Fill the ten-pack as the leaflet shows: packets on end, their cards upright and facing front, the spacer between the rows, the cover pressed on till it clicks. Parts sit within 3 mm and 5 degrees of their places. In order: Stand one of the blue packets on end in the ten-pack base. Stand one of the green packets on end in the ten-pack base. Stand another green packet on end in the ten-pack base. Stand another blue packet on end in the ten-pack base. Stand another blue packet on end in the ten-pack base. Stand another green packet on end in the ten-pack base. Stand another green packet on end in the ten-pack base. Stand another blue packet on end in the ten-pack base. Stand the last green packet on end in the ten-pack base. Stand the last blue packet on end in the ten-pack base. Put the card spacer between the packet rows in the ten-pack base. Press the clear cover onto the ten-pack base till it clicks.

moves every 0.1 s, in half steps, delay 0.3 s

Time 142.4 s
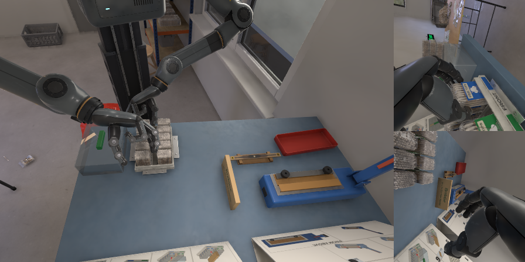C552 R471611319545554429584500554062t517507624i527586625m506586625r487540566e350557363 L463642369508576436599500513050t517484623i527418625m506418624r487458557e547580457

R547474508518508506500t500511500i499490500m500487500 L500476507
R565468510524512509500t500509500i499493500m500494500 L501466509t500502500r500500501
R577470511531514512500t500502500i499493499m500496499 L512458512r500501504
R581476514533514512500t500502500 L526452515t500502500r500501505
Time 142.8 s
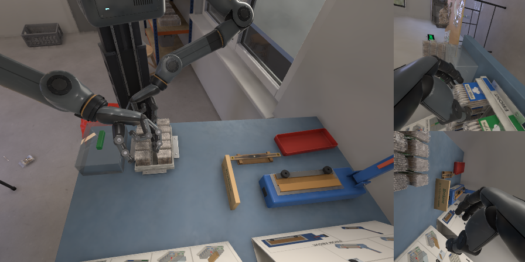C552 R477608320542561432586498551042t517518624i526577625m506574625r487540566e355552359 L462639370508576436599500513048t517485623i527419625m506420624r487458557e548579458

R582488515533514512500i500498499m500497499 L551458518t500502500m500499500r500501506
R581498514533516512500t500506499i500497500m500496499r500500499 L574466518r500500505
R584506514533516512500t500501499i500501500m500500501r500500501 L591474519r500500504
R584514514532514511500t500506499i500498500m500498500r500500499 L601480520
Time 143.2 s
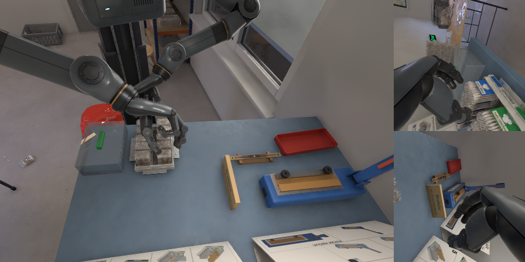C552 R492605322531577444591495542033t517521624i526570624m506571624r487540566e370541351 L466631373508576436599500513050t517486623i527419625m506420624r487459561e551573459

R583524513532514511500t500499500i500501500m500502500r500500501 L606484520
R583532513535516511500m500501500 L607484521r500500501
R582542511532516511500 L600484518502500499500
R582552511532516511500 L592484516
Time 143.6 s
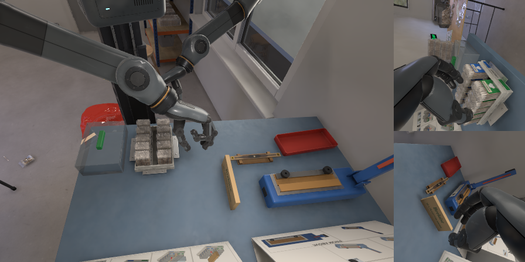C552 R510608326517591462595494530027t517526623i526569624m506568624r487540566e392535346 L487625377508576436599500513052t517487623i527419625m506419624r487460566e559556470

R576562512531514509500 L570488511
R567564510529512508500 L546494507
R551554506520510506500 L523498503
R531536504512508504500 L506500501
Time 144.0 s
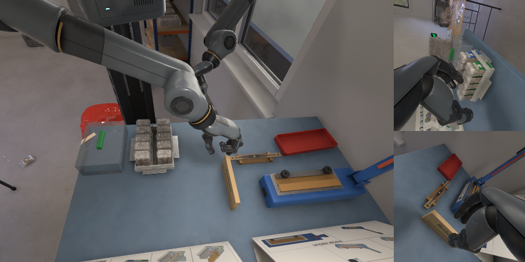C552 R527619329505599486598497518030t517524623i526570624m506570625r487540567e417539349 L508621381508576435599500513052t517487623i527419625m506419624r487460567e560534478

R514518503506504501500
R503504501502502499500
hold
hold
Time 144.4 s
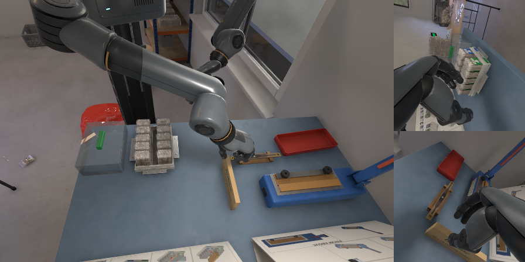C552 R537629331500600500599500511030t517524623i526570624m506570625r487540567e434553357 L513621382508576436599500513052t517487623i527419625m506419624r487460567e560527477

R497512499t500501500i500499500m500499500
R497524499502498499500t500502500m500498499r500500499
R497532499t500501500m500498500
R496536498502500499500t500502500i500499500m500498500
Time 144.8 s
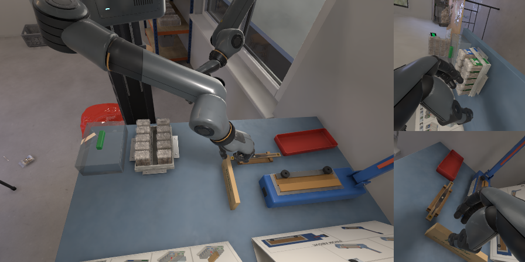C552 R537629331500600500599500511030t517524623i526570624m506570625r487540567e435553358 L512621382508576436599500513052t517487623i527419625m506419624r487460567e560527477

R497532499t500509498i500496499m500496499r500500498 L500500500
R498526501t500499500i500501500m500499500r500500501
R501518502t500505499i500497500m500497499r500500499
R500512500t500497502i500500501m500501501r500500501
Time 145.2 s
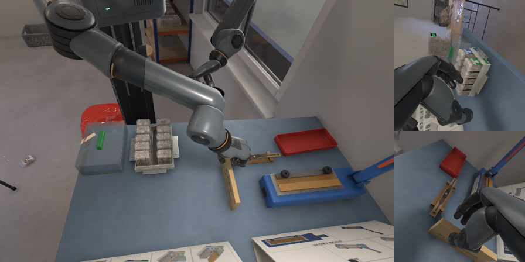C552 R537637331501600502599499511023t517528623i525568624m506567624r487540566e437559361 L512621382508576436599500513052t517487623i527419625m506419624r487460567e560527477

Rt500501500m500499500
Rt500497501m500502501
Rt500501500i500497500m500498500
Rt500503501i499494500m500496501
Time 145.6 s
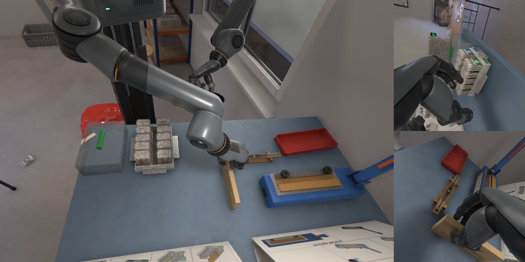C552 R537640331501600501599499511021t517529623i525567625m506566624r487540566e438561362 L513621382508576436599500513052t517487623i527419625m506419624r487460567e560527477

R500500500t500504500m500495500
Rt500504500i499494500m500495500
Rt500505500i499494500m500494500
Rt500502500i499494500m500495500
Rt500504499i500497499m500499499
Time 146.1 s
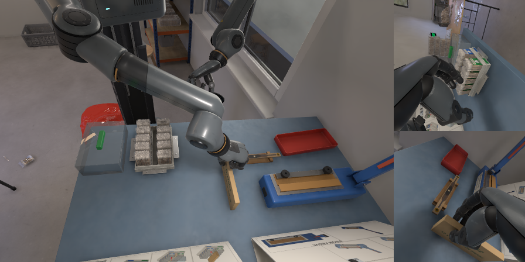C552 R537640331501600501599499511015t517531624i525562625m506562625r487540566e438561362 L512621382508576436599500513052t517487623i527419625m506419624r487460567e560527477

Rt501511496i500495497m500497497r500500498
Rt502519493i499493496m500494496r500500497
Rt502519493i499491496m500492496r500500497
R500498500t502517494i499490497r500500497
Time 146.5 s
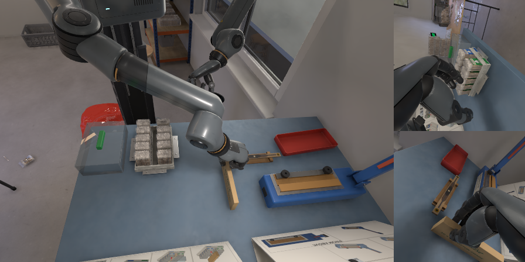C552 R537640331501600501599499511011t517531624i524558625m506559625r487540566e438561362 L512621382508576436599500513052t517487623i527419625m506419624r487460567e560527477

R500488500r500500497
R500476500r500500497
R496458500r500500497e478466476
R487444506
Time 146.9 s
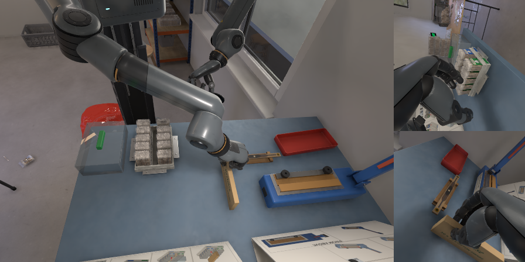C552 R537640331501600501599499511009t517534623i525559625m506559624r487540563e438561362 L513621382508576436599500513052t517487623i527419625m506419624r487460567e560527477

R471438513r500501498
R451440523500498500500
R429448534
R416454542r500501499e407432463
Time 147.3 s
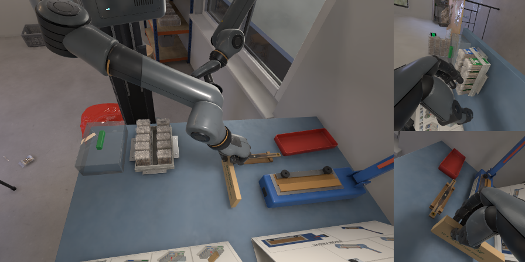C552 R536632331501600501599499511009t517534623i525559625m506559624r487540559e433555357 L513621382508576436599500513052t517487623i527419625m506419624r487460567e560527477

R407462548e405432476
R404468550503498501500e404444486
R403476552
R404478550
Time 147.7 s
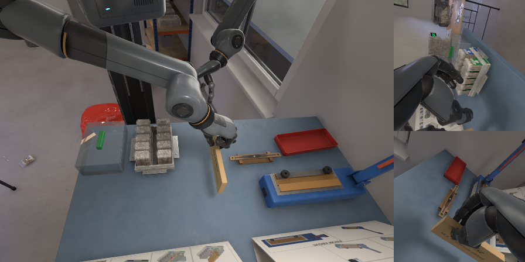C552 R522620338502600500599498512009t517534623i525559625m506559624r487541558e415540348 L512621382508576436599500513052t517487623i527419625m506419624r487460567e560527477

R404484550501498502500
R402492551
R404498550503498501500
R407506548
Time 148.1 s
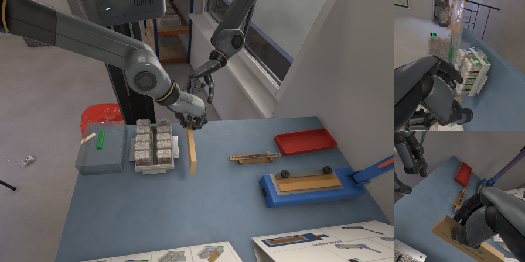C552 R500613350502600501599498513009t517534623i525559625m506559624r487542557e393530346 L512621382508576436599500513052t517487623i527419625m506419624r487460567e560527477

R423516538501498502500
R441522529
R466522516
R486518508
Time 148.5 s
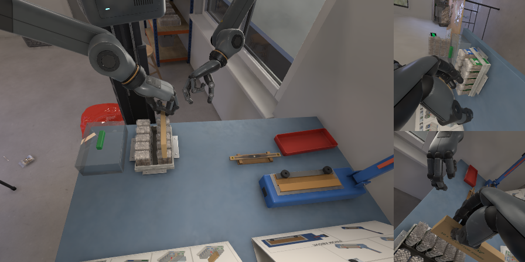C552 R479612360502600502599498513009t517534623i525559625m506559624r487542557e373529350 L512621382508576436599500513052t517487623i527419625m506419624r487460567e560527477

R497510502
hold
R500500500
hold
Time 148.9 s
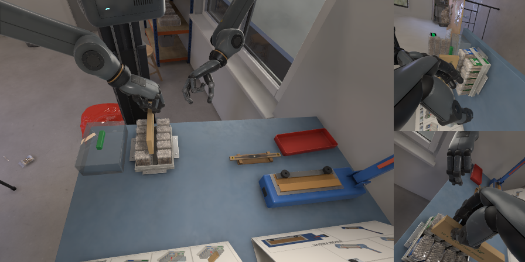C552 R471617365502600502599498514009t517534623i525559625m506559624r487542557e365531353 L512621382508576436599500513052t517487623i527419625m506419624r487460567e560527477

hold
R502506499504500500500e512492497
R504514495510500501500e522490494
R504526488519498505500e530492488
R505536481524498504500e538496486
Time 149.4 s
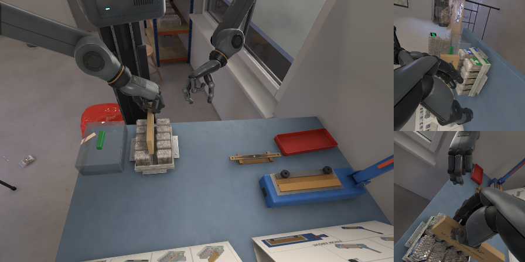C552 R471617365501600502599498514009t517534623i525559625m506559624r487542557e366531353 L512621382508576436599500513052t517487623i527419625m506419624r487460567e560527477

R505538485517500501500e532504487
R501536494507502500500e521514492
R497534499
R498530501500500500500
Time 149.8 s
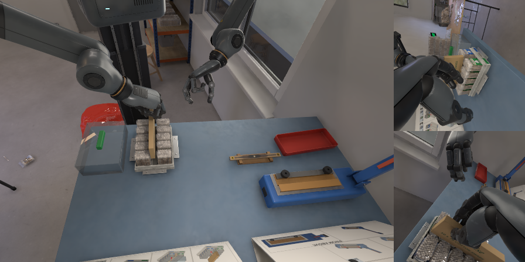C552 R471622363499599515599498515009t517534623i525559625m506559624r487542557e372529351 L512621382508576436599500513052t517487623i527419625m506419624r487460567e560527477

R500524500
R500520500
R500514500
R500510500
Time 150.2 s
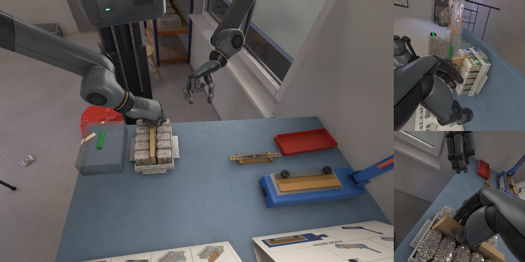C552 R472630362499598518599498514009t517534623i525559625m506559624r487542557e375532349 L512621382508576436599500513052t517487623i527419625m506419624r487460567e559527477

hold
hold
hold
Rt501508497i500495498m500496498
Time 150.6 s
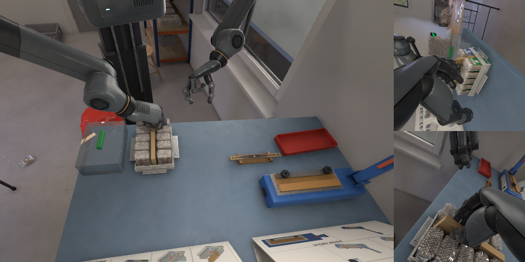C552 R472634362499598518599498514009t517534623i525559625m506559624r487542557e376534349 L513621382508576436599500513052t517487623i527419625m506419624r487460567e559527477

Rt499500500i500499500m500499500
Rt500499500i500501500m500501500
Rt500499500i500502500m500502500
Rt500499500i500503500m500503500
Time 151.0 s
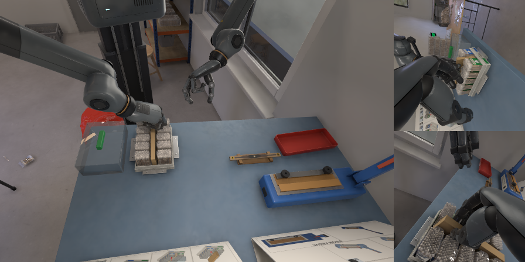C552 R472634362499598518599498514010t517533623i525559625m506559624r487542557e376534349 L512621382508576436599500513052t517487623i527419625m506419624r487460567e559527477

Rt500498500i500503500m500503500
Rt500496500i501505500m500504500r500499503
Rt500497500r500499505
Rm500502500r500499505
Rm500501500r500499506
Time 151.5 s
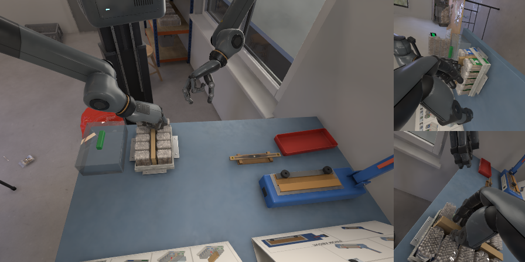C552 R472634362499598518599498514015t517531623i525562625m506563625r487542557e376534349 L512621382508576436599500513052t517487623i527419625m506419624r487460567e559527477

R500496500t500496500i500504500m500505500
R500488500r500500503
R494476499
R485462495498500501500
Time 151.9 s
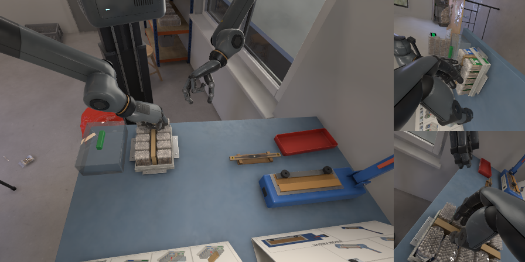C552 R472634362499598518599498514022t516528623i525566625m506566624r487540563e376534349 L512621382508576436599500513052t517487623i527419625m506419624r487460567e559527477

R468456489496500500500
R446458484493500500500
R429466476493500500500e433470536
R416478470491500501500e427474545
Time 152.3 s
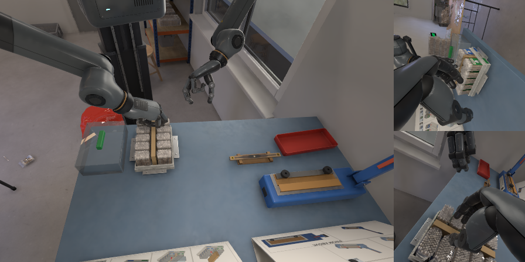C552 R470627361499599517599498514030t516524623i526570625m506570625r487540566e370530351 L513621382508576436599500513052t517487623i527419625m506419624r487460567e559527477

R408494469488500500500e425484550
R407508470488500500500e429490553
R409518471489500502500e447494547
R419526472491500501500
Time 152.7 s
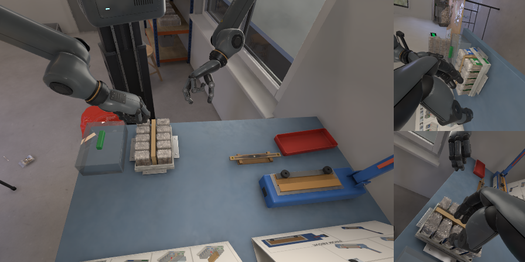C552 R453621355500600510599499514030t516524623i526570625m506570625r487540566e354525361 L512621382508576436599500513052t517487623i527419625m506419624r487460567e560527477

R439524477493500500500
R458520486496500500500
R476514491497500502500
hold
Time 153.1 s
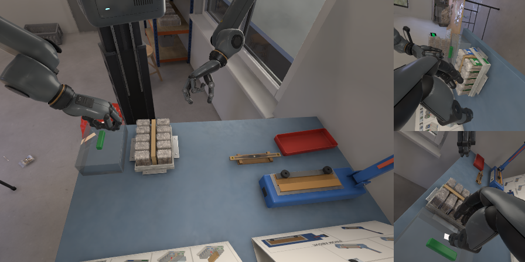C552 R436624350501600502599499514030t516524623i526570625m506570625r487540566e346524369 L512621382508576436599500513052t517487623i527419625m506419624r487460567e560527477

hold
hold
R500514500502500499500t500501500i500498499
R498530501502500496500t501506499i500496499m500497499r500500499
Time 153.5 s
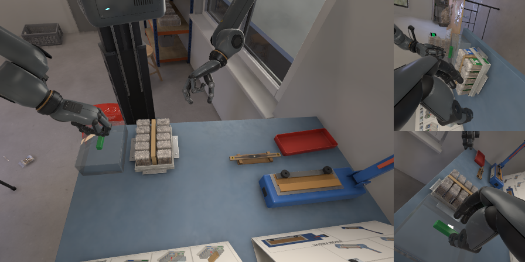C552 R430628347500600500599500514030t516524623i526570625m506570625r487540566e344524371 L512621382508576436599500513052t517487623i527419625m506419624r487460567e560527477

R500536500t500502500i500498500m500498500r500500501
R500534500t500503500i500499500m500498500r500500501
R501526502t501510498i500495499m500495499r500500498
R501516502t501500500i500499500m500499500r500500499
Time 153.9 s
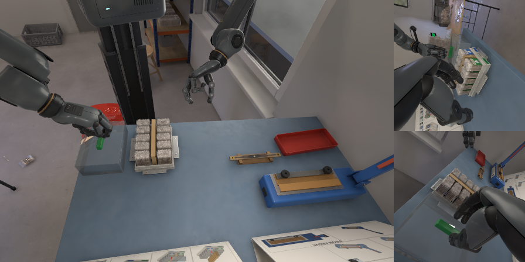C552 R430631347501600501599498514027t517526623i525568624m506570624r487540566e345525369 L512621382508576436599500513052t517487623i527419625m506419624r487460567e560527477

R500506500t500496501i500501501r500500501
hold
Rr500500501
Rt500504500i499494499m500496500
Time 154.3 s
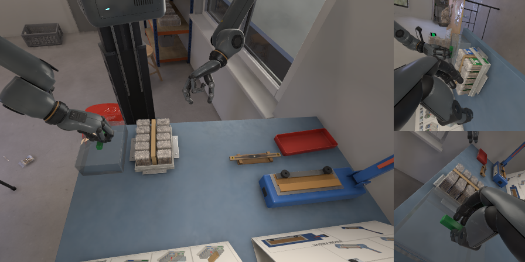C552 R430637348502600501599498514016t518532622i525564624m506565624r487540565e347527366 L512621382508576436599500513052t517487623i527419625m506419624r487460567e560527477

R500500500
Rt500505500i499494500m500496500
Rt500504500i500496500m500496500
Rt500499500i500501500m500496500
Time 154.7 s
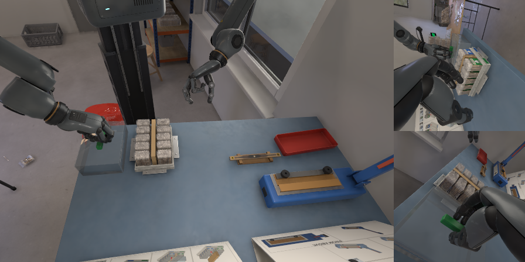C552 R430637347502600501599498514022t517527624i525565625m506566624r487540567e347528366 L512621382508576436599500513052t517487623i527419625m506419624r487460567e560527477

Rm500495500
Rt500507498i500496499m500498499r500500499
Rt502519494i499490497m500495497r500500497
Rt503528490i499486496m500491495
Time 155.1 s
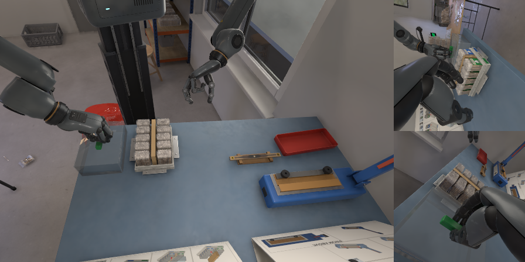C552 R430637348502600501599498514014t517531624i525561625m506561625r487540567e347528366 L512621382508576436599500513052t517487623i527419625m506419624r487460567e560527477

Rt503528489i499486495m500488494r500500497
R500494500r500500497
R500484500i499485494r500500497
R502470499t504526489r500500497
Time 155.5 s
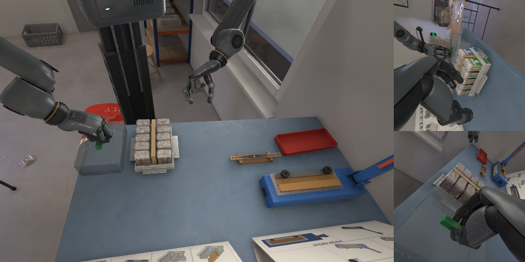C552 R430637347502600501599498514011t517533623i525560624m506560624r487540565e347528366 L512621382508576436599500513052t517487623i527419625m506419624r487460567e560527477

R503454501r500500497
R514440503
R531434504r500501498
R549436507
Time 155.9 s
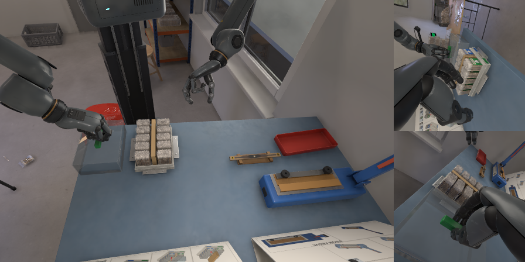C552 R430633347502600501599498514010t516534623i525560625m506560624r487540561e346526368 L512621382508576436599500513052t517487623i527419625m506419624r487460567e560527477

R569440509
R584448511r500501498e536490466
R593458513
R597470513500500500500
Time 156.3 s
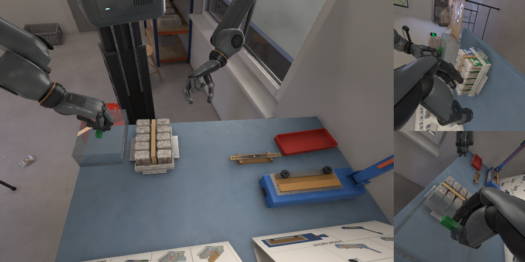C552 R437620348502600500599498514010t516534623i525560625m506560624r487541558e344523371 L512621382508576436599500513052t517487623i527419625m506419624r487460567e560527477

R594486512
R584500511500500500500
R566514509e562510464
R544518506
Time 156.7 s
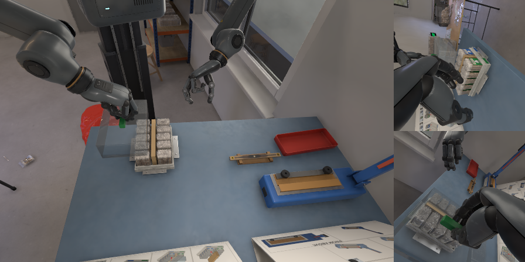C552 R459610351501600501599499514010t516534623i525560625m506560624r486542556e358523359 L513621382508576436599500513052t517487623i527419625m506419624r487460567e560527477

R521516504
R506512501
hold
hold
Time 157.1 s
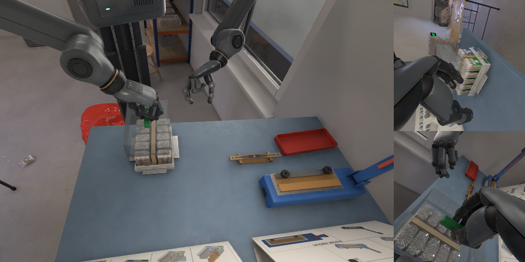C552 R472613353500600501599500514010t516534623i525560625m506560624r486542556e369525353 L513621382508576436599500513052t517487623i527419625m506419624r487460567e560527477

hold
hold
R501506502501500497500
R501512502502500496500
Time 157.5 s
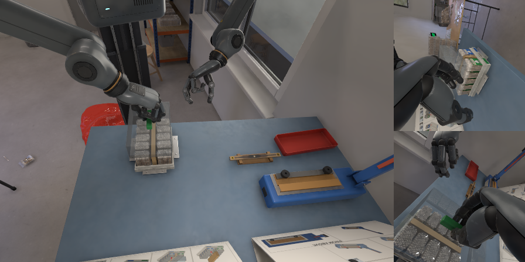C552 R472614353501600501599499514010t516534623i525560625m506560624r486542556e369525353 L512621382508576436599500513052t517487623i527419625m506419624r487460567e560527477

R501522502502502496500
R498530501503502498500
R498538501502500499500
R500544500
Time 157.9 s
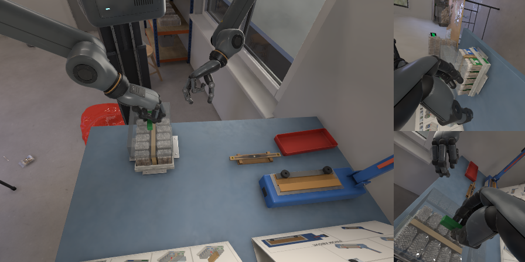C552 R473616353503600502599497514010t516534623i525560625m506560624r486542556e369527352 L512621382508576436599500513052t517487623i527419625m506419624r487460567e560527477

R500542500
R498536501
R498520501t505525490i499484494r500501500
hold
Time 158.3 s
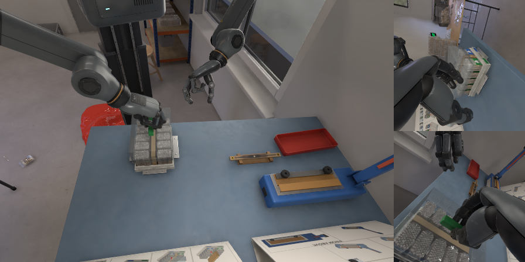C552 R473625354503600503599496513010t516534623i525560625m506560624r486542556e371533351 L512621382508576436599500513052t517487623i527419625m506419624r487460567e560527477

R500498500
hold
R500500500
R500504500
